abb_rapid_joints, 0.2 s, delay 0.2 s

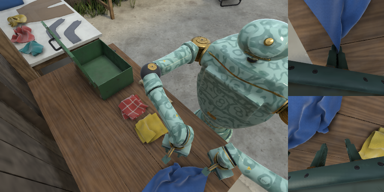R joints 106 8 -99 86 -115 98 21, 492 17 105, 0 0 -100, 46 -89 0, 46. L joints 95 48 -98 128 110 -100 87, 388 179 54, -1 1 -100, -42 -91 0, 2. Torso joints 255. Base. Camera 729 122 863, -36 -47 -81, -78 62 -2
T_ROB_R: MoveAbsJ [105.5,7.8,-99.0,86.3,-115.5,98.4,20.6], vmax, fine, tool0;
T_ROB_R: g_MoveTo 45.6;
T_ROB_L: MoveAbsJ [95.4,48.0,-98.2,128.3,110.4,-100.1,87.3], vmax, fine, tool0;
T_ROB_L: g_MoveTo 2.0;
Set_torso [254.9];
Set_base [0.0,0.0,0.0];

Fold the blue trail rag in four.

T_ROB_R: MoveAbsJ [102.9,3.2,-101.4,80.3,-114.9,94.4,6.7], vmax, fine, tool0;
T_ROB_L: MoveAbsJ [95.4,48.0,-98.2,128.3,110.4,-100.1,87.2], vmax, fine, tool0;
T_ROB_L: g_MoveTo 0.2;
Set_base [0.0,0.2,0.0];
